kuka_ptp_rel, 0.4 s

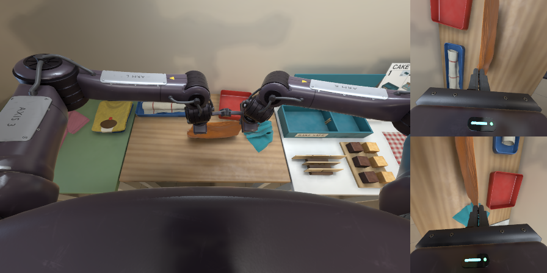R joints 79 46 -99 111 -65 -33 57, 492 -158 189, 39 1 -92, 92 5 39, 2. L joints 83 18 -102 100 -73 -32 83, 484 19 190, 39 0 -92, -92 -5 -39, 2. Torso joints 864. Base. Head 0 62. Camera 121 -1 756, 47 0 -88, 0 -100 0

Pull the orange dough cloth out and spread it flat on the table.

R: PTP_REL {A1 5.55, A2 0.75, A3 3.98, A4 2.87, A5 -2.52, A6 -3.67, A7 3.33}
R: GRIP(0.1)
L: PTP_REL {A1 12.08, A2 0.37, A3 -3.33, A4 2.95, A5 1.44, A6 -0.03, A7 0.70}
L: GRIP(0.3)
